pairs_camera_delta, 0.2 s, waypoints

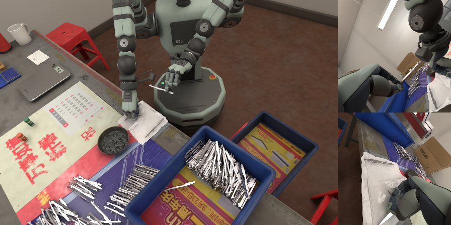R -128 13 826, 13 59 80, -14 81 -57, 0, tips 15 32 89, 16 47 90, 6 36 60, -9 34 53. L -2 -78 723, -29 94 17, 42 -4 91, 0, tips 14 -33 105, 14 -45 106, 5 -38 52, -9 -36 47. Camera 1348, -12 -59 -80

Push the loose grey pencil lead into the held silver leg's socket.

R: position x=+0 y=+0 z=+0 thumb thumb_x=+0 thumb_y=+0 thumb_z=+1 index index_x=+0 index_y=-1 index_z=+1 middle middle_x=+0 middle_y=+0 middle_z=+0 | L: position x=+0 y=+0 z=+0 thumb thumb_x=+2 thumb_y=-10 thumb_z=-3 index index_x=+1 index_y=+10 index_z=-4 middle middle_x=+0 middle_y=+0 middle_z=+0 ring ring_x=+0 ring_y=+0 ring_z=+0
